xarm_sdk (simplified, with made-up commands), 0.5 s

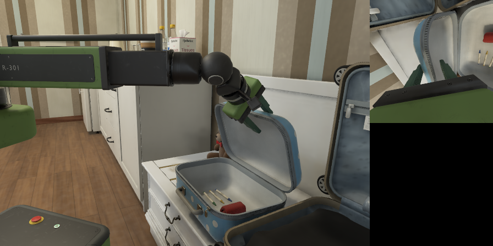R 358 -721 311, 71 -38 -59, -42 44 -79, 52. Camera -396 -753 484, 91 33 -25, 34 -94 0
arm.set_servo_cartesian([358.5, -720.5, 310.8, -126.7, 8.9, -124.8])
arm.set_gripper_position(405)

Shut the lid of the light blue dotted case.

arm.set_servo_cartesian([320.1, -679.0, 318.6, -123.9, 8.6, -124.5])
arm.set_gripper_position(614)
